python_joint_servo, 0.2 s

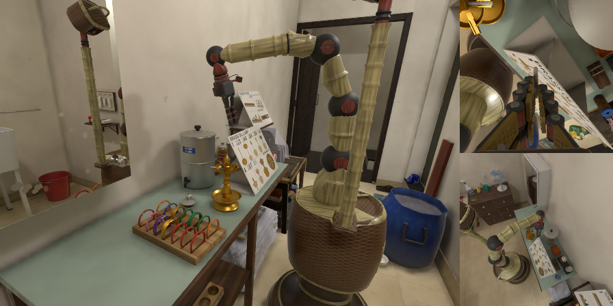R joints -18 1 14 84 -11 94 -37, 486 90 339, -16 -25 -96, 83 -56 1, 4. Torso joints 34. Base. Camera 32 1035 501, 42 -86 -29, -90 -44 2
arm.servo_j([-0.308, 0.025, 0.243, 1.466, -0.192, 1.635, -0.651])
arm.gripper.move(0.004)
torso.move(0.034)
base.move(0.000, 0.000, 0.000)

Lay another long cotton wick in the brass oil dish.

arm.servo_j([-0.419, -0.017, 0.262, 1.519, -0.181, 1.607, -0.650])
arm.gripper.move(0.000)
